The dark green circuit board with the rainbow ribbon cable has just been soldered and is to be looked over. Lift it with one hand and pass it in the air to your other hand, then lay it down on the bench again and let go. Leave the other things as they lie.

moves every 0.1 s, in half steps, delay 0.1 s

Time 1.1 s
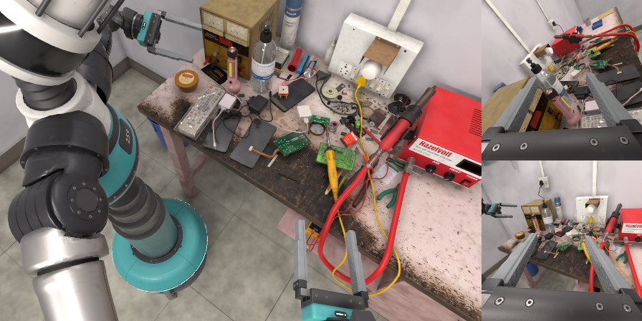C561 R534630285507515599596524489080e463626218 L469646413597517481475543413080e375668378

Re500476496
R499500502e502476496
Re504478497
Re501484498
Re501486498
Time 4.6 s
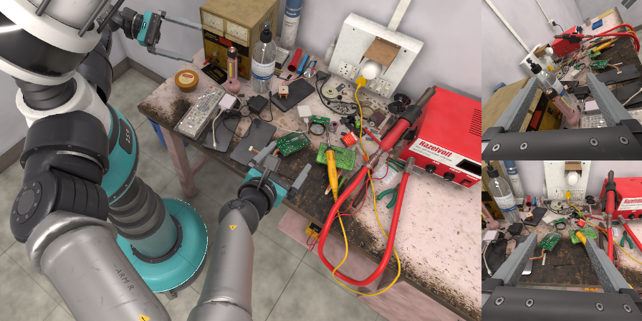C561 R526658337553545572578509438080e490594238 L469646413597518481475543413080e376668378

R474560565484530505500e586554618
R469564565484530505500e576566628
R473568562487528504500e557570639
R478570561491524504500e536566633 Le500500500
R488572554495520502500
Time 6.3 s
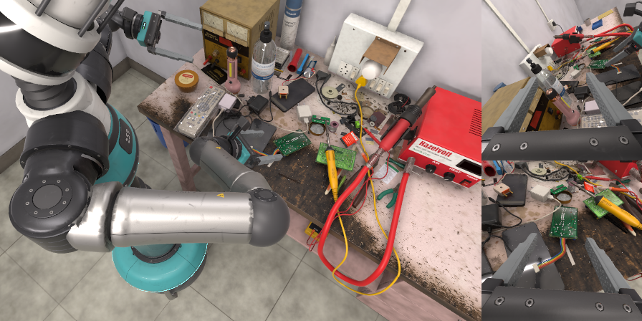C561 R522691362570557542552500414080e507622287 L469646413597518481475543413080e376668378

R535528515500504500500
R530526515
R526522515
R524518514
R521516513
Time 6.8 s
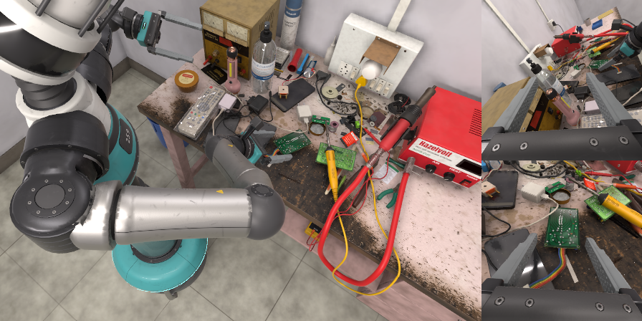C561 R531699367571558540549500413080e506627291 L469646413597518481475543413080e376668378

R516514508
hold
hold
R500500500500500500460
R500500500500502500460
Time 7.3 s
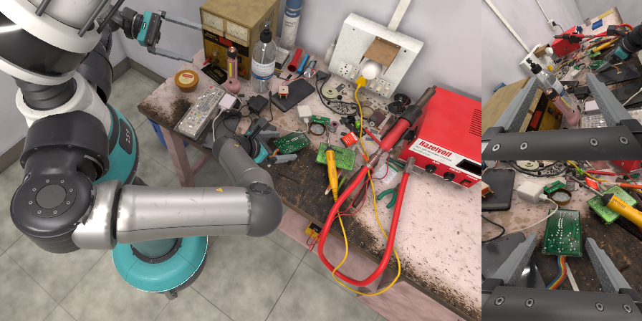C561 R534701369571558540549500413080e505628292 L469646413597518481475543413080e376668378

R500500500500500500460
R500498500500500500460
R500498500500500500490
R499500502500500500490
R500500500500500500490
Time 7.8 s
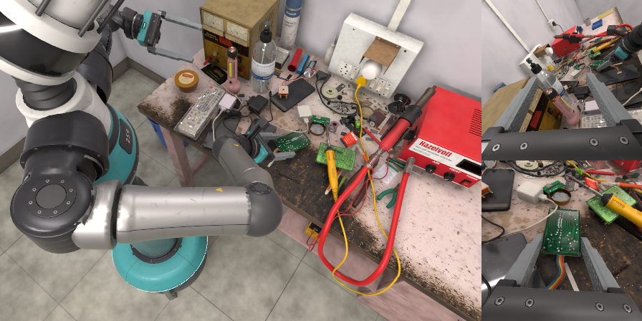C561 R534701369571558540549500413061e505628292 L469646413597518481475543413080e376668378

hold
hold
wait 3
R489488495
R478472486
R473454482500498500500
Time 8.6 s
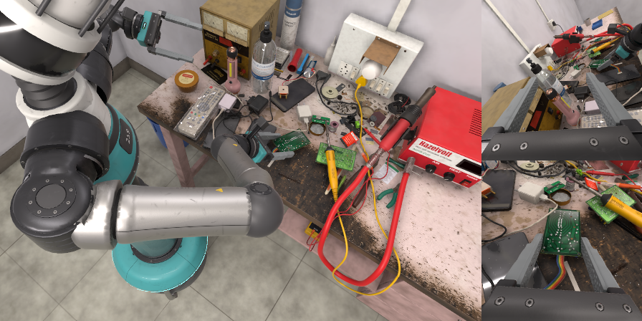C561 R531698367571558540549500413061e506626291 L469646413597518481475543413080e376668378

R473444482498492499500e510456476
R480444486497480496500e510444467
R488450489496470496500 L503500499
R494456490496464496500 L513504491500504500500
R496460494496462496500 L529508483499508502500
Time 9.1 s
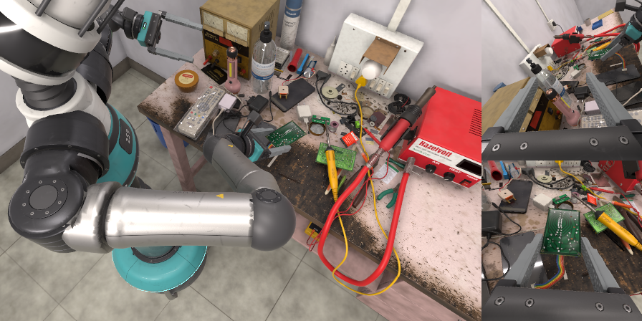C561 R527685364565557550563497422061e508615283 L470646413597517481475543413080e376668378

R500464496496462494500 L548510473500514504500
R501466494496464494500e490466444 L559512463501520507500
R502470492496464494500e487476442 L562510457499524511500
R504470493496462494500e485474445 L558504456501526512500
R505472491496462494500e485470459 L556500456503528513500
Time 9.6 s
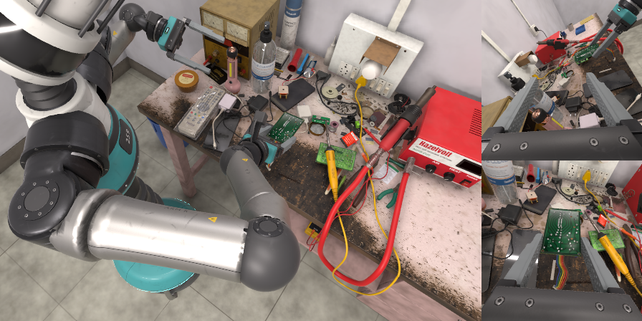C561 R527674362545556570587490452061e505602266 L485649403589524462455540420080e384670395

R507474490496464494500e486470466 L551498456504526513500
R506476488498464495500e485478468 L548496459504526513500
R506476488499462493500 L545494460504526513500
R508476488499462493500 L544492457504526513500
R509476487499464493500 L542492456507526513500
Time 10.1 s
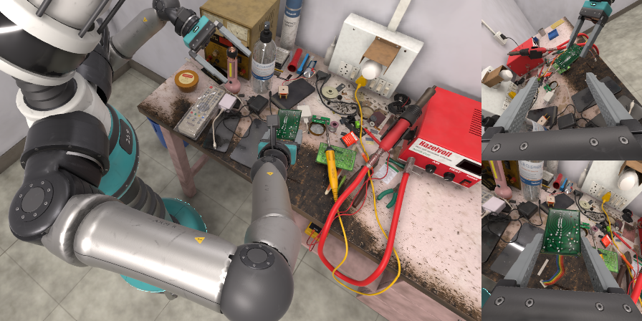C561 R529667359521554581598483485061e502597257 L499648391573536442432536436080e400664418

R511478483501464494500 L543490455507526513500
R512478481500462496500 L546490454507526513500
R514480478500462496500 L550490449510526512500
R514480476501464494500 L552490446510524512500
R514480471501464494500 L550494445509518509500
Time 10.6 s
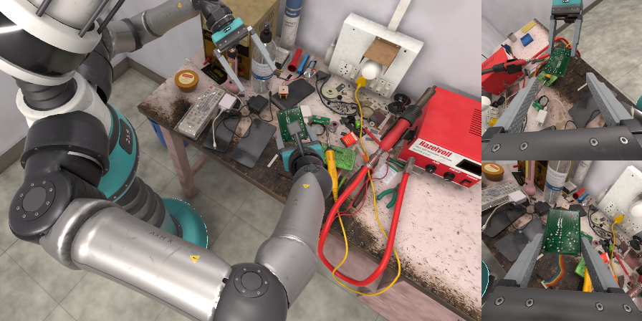C561 R532661354498553585596478516061e500600253 L510646379554548431416531456080e419653431

R512480468501466494500 L548500446508512506500
R498482472502474496500 L537506454505506503500
R487486478501484498500 L523510467504502502500
R488490487 L511506483
hold
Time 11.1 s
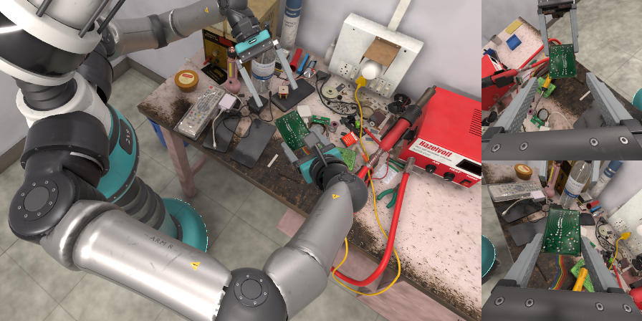C561 R532657347481553583589473538061e500602252 L520647368545555430411529465080e439650430

R500500500
L500500500
hold
hold
hold
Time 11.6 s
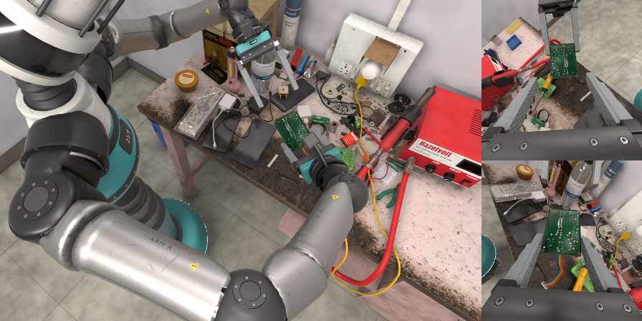C561 R532656347481553583589474537061e500602252 L520647368545555430411529465080e439650430

hold
hold
hold
L501502498
L504510488
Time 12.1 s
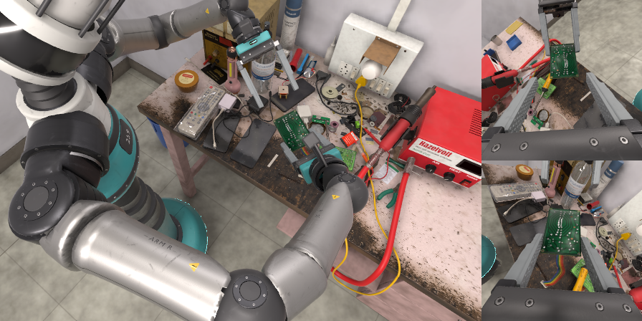C561 R532657347481553583589474537061e500602252 L520647368546554430411529465080e439650430

L508518479498500499500
L514526469495502497500
L519528463496502496500
L520528465e514524471
L518522469
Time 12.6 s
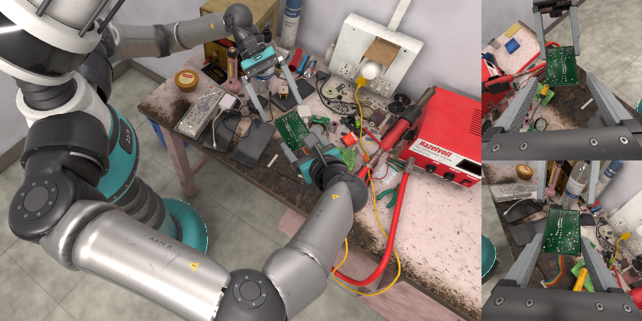C561 R532657347481553583589474537061e500602252 L524652360546552428411530465080e441654426

L515520474
L513516479
L508508488
L503502495
L500500500
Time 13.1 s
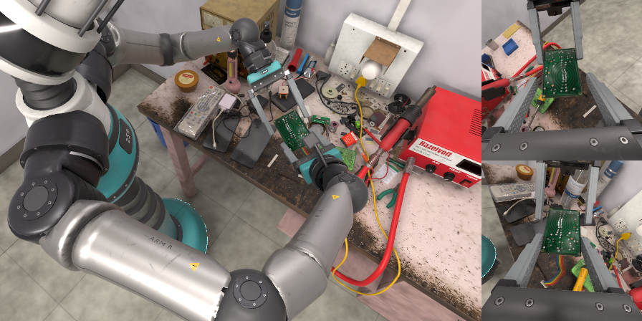C561 R532657347481553583589474537061e500602252 L527656355546552428411530465080e444657421

L500500500500500500460
L499500502500500500460
L500500500500500500460
L500500500
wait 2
L500500500500500500460
L500500500500500500460
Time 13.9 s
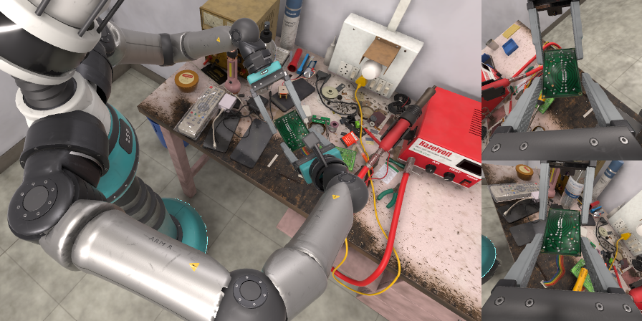C561 R532657347481553583589474538061e500602252 L527656355546551428411530465062e444657421

L500500500500500500490
L500500500500500500490
L498500499500500500490
hold
hold
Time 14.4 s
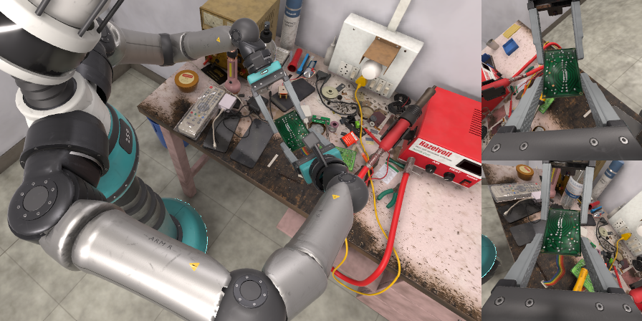C561 R532657347480553583589474538061e500602252 L527656355546551428411531465061e444657421

hold
L500500500
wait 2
R500500500500500500519
hold
R500500500
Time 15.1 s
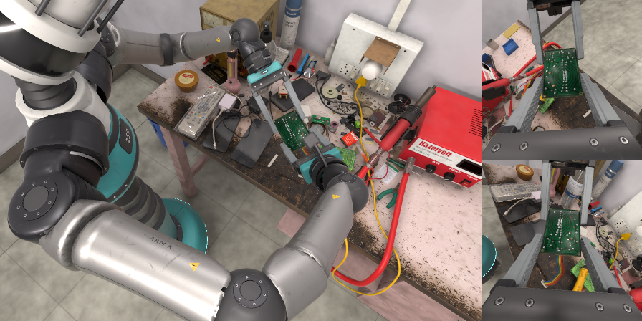C561 R532656347481553583589474538067e500602252 L527656355546552428411530465061e444657421

hold
hold
hold
R501496494 L504506496
R505490482 L511516488499498502500
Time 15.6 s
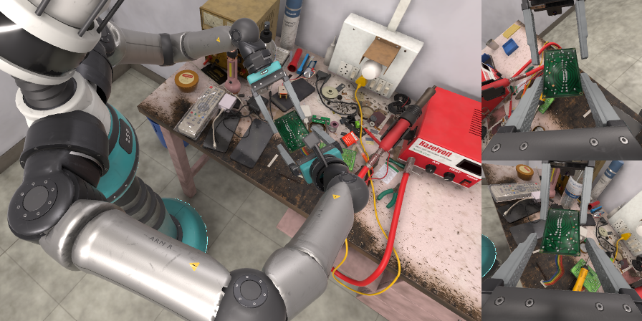C561 R532656347480553583589474538080e500602252 L527656355546552428411530465061e444657421

R509480464 L522526475498492504500
R511470447 L532532463496484507500
R516466434499506502500 L537538458495476511500
R519464427496516504500e466472456 L536544460492470512500
R518466424492524507500 L528550467492468512500
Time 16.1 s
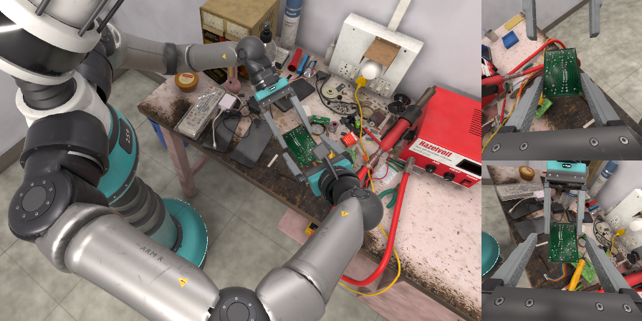C561 R535650336482553583590474536080e496600245 L534663348551552432414525455061e448661415

R518468429491526509500 L517552475493470510500
R517478439494522508500 L507556486493470510500
R513484457496514504500 L498562495490468511500
R506490474 L491564504490470511500
R502496487499502502500 L484566510491472509500e447536467
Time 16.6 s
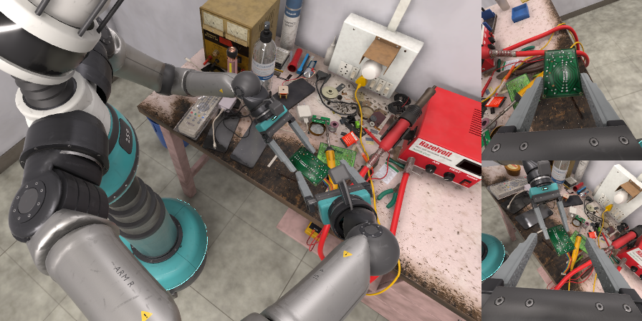C561 R539643319495557582596482519080e487594235 L539678342564553444429511430061e443670404

L480562512494478508500e446530473
L479554514496484504500
L482546513
L486540511
L489534508
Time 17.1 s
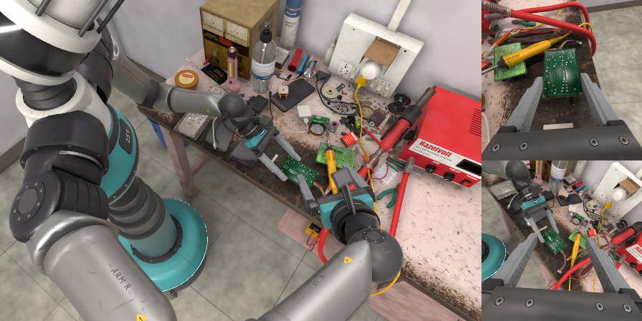C561 R540642317495557582597482518080e487594234 L534693345570554453443503418061e431677398

L490528506
L494520504
L496512503
hold
hold
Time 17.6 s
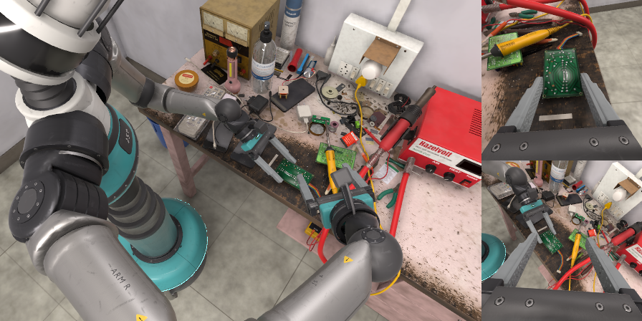C561 R539642317495557582597482518080e487594234 L532698346571552452443503418061e427677399

hold
hold
hold
hold
hold
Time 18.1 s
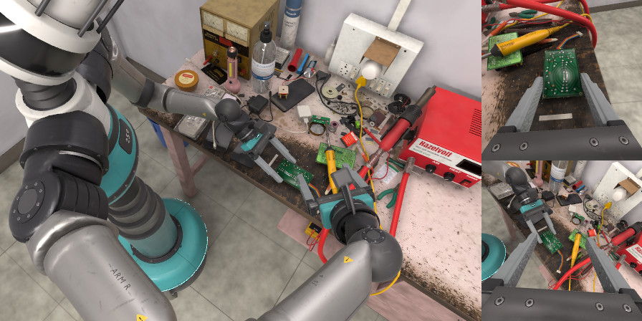C561 R539643317495557582597482518080e487594234 L532698346571552452443503418061e427677399

hold
hold
hold
L500500500500500500500
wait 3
L500500500500500500519
hold
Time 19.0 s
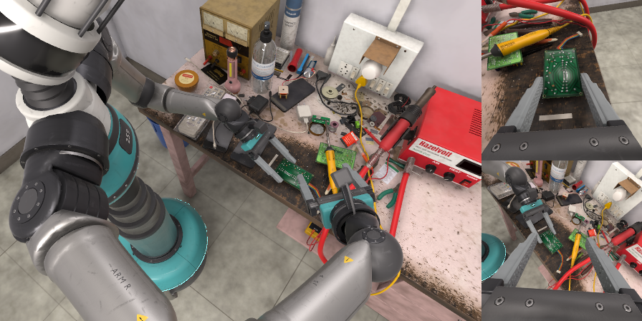C561 R540643317495557582597482518080e487594234 L532698346571552452443503418062e427677399

hold
hold
L499500502
L490496506503500504500
L480488512
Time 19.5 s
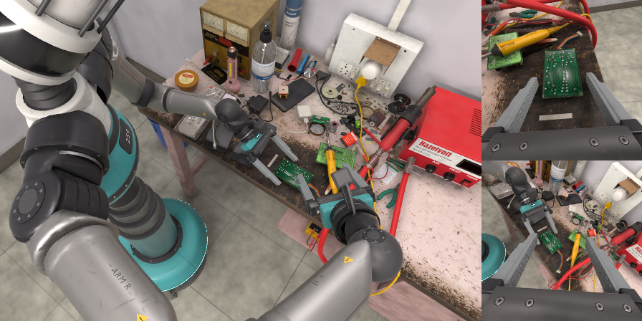C561 R540643317495557582597482518080e487594234 L532698346571552452443503418080e427677399

L473474518
L469460520
L469452522
L469446522
L467442521
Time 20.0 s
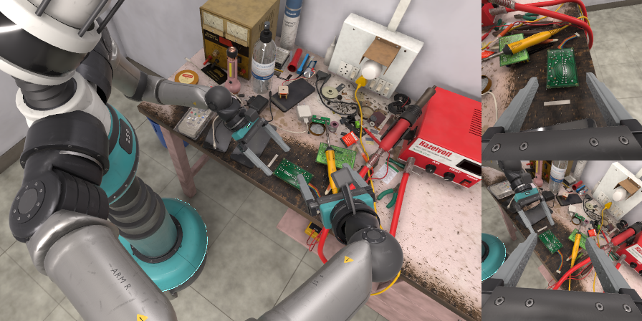C561 R540643317495557582597482518080e487594234 L525690351570554453443503418080e422675405

L469444520
L478454516
L486468511
L494484504
L499496502
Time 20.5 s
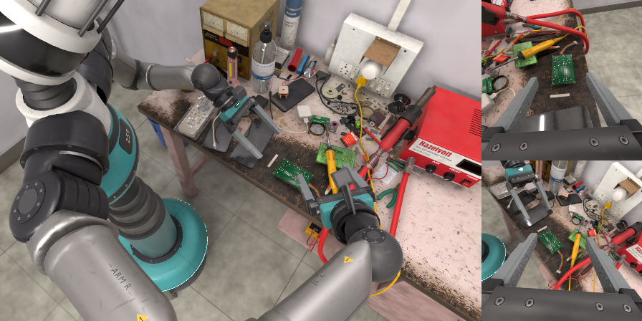C561 R540643317495557582597482518080e487594234 L518677356570554453443503418080e419671411

hold
hold
hold
hold
hold
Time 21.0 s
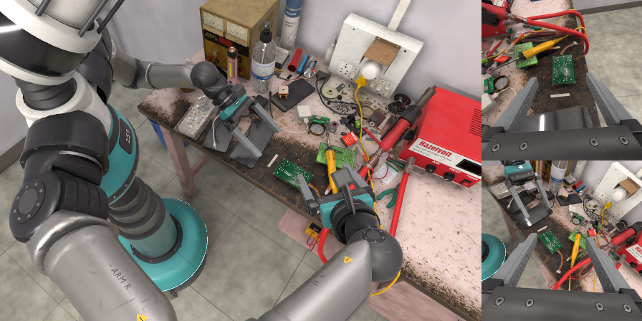C561 R540643317495557582597482518080e487594234 L518677356570554453443503418080e419671412

hold
hold
hold
hold
hold
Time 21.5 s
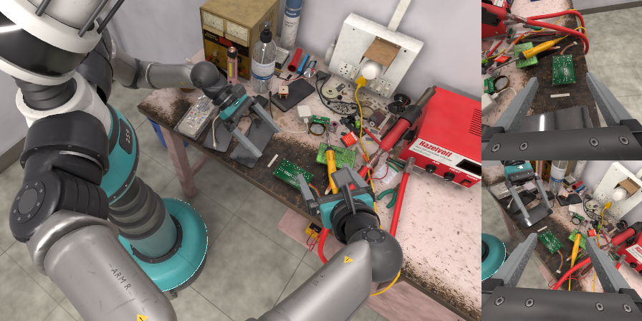C561 R540643317495557582597482518080e487594234 L518677356570554453443503418080e419671412

done
